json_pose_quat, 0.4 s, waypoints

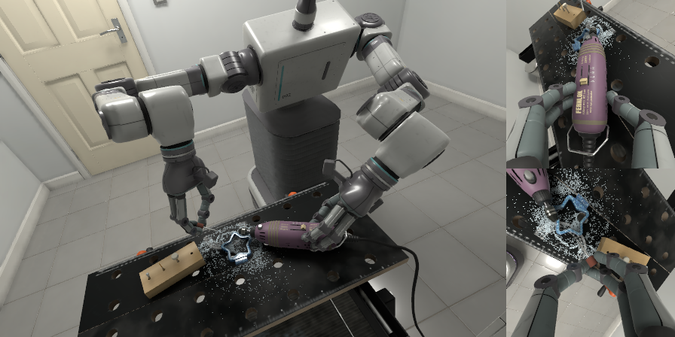R 613 -492 63, 25 -11 -96, 59 -77 24, 0, tips 0 -9 145, 12 12 147, -12 1 144. L 717 -284 35, -10 -73 -68, -78 48 -40, 42, tips 0 30 145, 12 -28 146, -12 -30 146. Camera 988 -438 466, -76 17 -63, 34 93 -16
{"right": {"position": [0.613, -0.492, 0.063], "rotation": [0.095, 0.936, 0.325, 0.099], "gripper": 0.000, "thumb": [0.000, -0.009, 0.145], "index": [0.012, 0.012, 0.147], "middle": [-0.012, 0.001, 0.144]}, "left": {"position": [0.717, -0.284, 0.035], "rotation": [0.215, 0.380, -0.833, 0.338], "gripper": 0.042, "thumb": [0.000, 0.030, 0.145], "index": [0.012, -0.028, 0.146], "middle": [-0.012, -0.030, 0.146]}}

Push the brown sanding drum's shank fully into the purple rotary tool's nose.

{"right": {"position": [0.606, -0.479, 0.044], "rotation": [-0.041, 0.955, 0.258, 0.139], "thumb": [0.000, -0.002, 0.142], "index": [0.012, 0.000, 0.142]}, "left": {"rotation": [0.215, 0.380, -0.834, 0.338], "gripper": 0.027, "thumb": [0.000, 0.007, 0.137], "index": [0.012, -0.012, 0.142], "middle": [-0.012, -0.011, 0.141]}}
